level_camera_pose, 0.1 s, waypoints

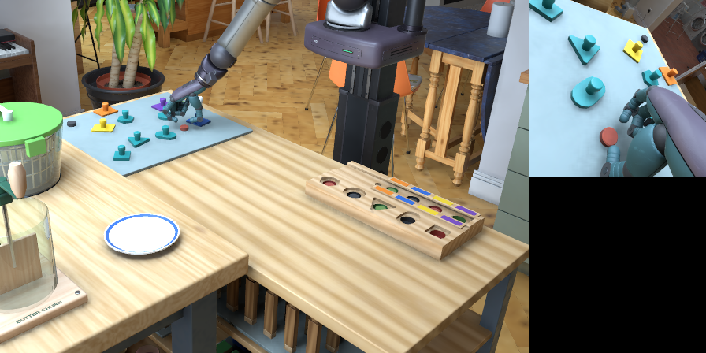R -207 724 1727, 0 100 0, -100 0 0, 20, tips 17 22 107, 17 71 107, 6 44 74, -10 40 66, -21 39 59. Base. Camera 751, 2 46 89, 100 -4 0
R448681682500600500400500500020t500500500i500500500m500500500r500500500l500500500 B500500500

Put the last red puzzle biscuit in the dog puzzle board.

R448686682500600500400500500015t500503500i500496500l500500499
